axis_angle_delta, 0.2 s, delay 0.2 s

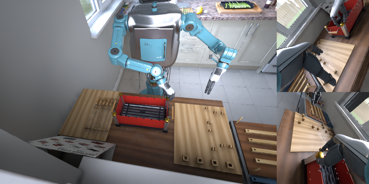R 465 138 161, 0 1 -100, 65 76 1, 13, tips 13 26 124, 17 64 125, 7 45 63. L 382 401 218, 0 0 -100, -91 42 0, 96, tips 15 13 123, 21 -104 125, 4 -106 125. Base. Camera 1058 88 921, -63 -16 -76, -16 98 -8

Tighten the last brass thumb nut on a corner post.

right position: 0.0 0.0 2.6; rotation: -0.19 0.09 -0.98 0.3; gripper: 2.3; thumb: 0.0 -0.8 0.0; index: 0.0 0.9 0.0; middle: 0.0 -0.1 0.3
left position: 0.0 0.0 0.0; thumb: 0.0 0.0 0.0; index: 0.1 -0.2 -0.1; middle: 0.1 0.0 -0.1
base: 0.0 0.0 0.0
